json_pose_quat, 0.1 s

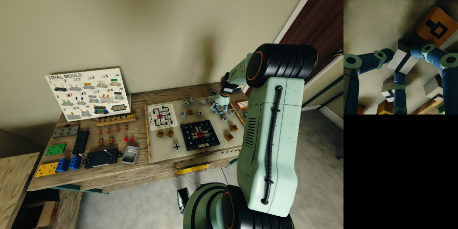R 497 -207 37, 0 1 -100, 4 -100 -1, 31, tips 0 -20 145, 22 11 147, -22 11 147. Base. Camera 44 197 682, 58 -11 -80, -18 -98 0
{"arm": {"position": [0.497, -0.207, 0.037], "rotation": [0.003, -1.000, -0.022, -0.001], "gripper": 0.031, "thumb": [0.000, -0.020, 0.145], "index": [0.022, 0.011, 0.147], "middle": [-0.022, 0.011, 0.147]}, "base": [0.000, 0.000, 0.000]}

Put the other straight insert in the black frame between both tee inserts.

{"arm": {"position": [0.497, -0.207, 0.045], "gripper": 0.016, "thumb": [0.000, -0.015, 0.143], "index": [0.008, 0.008, 0.141], "middle": [-0.009, 0.008, 0.142]}}
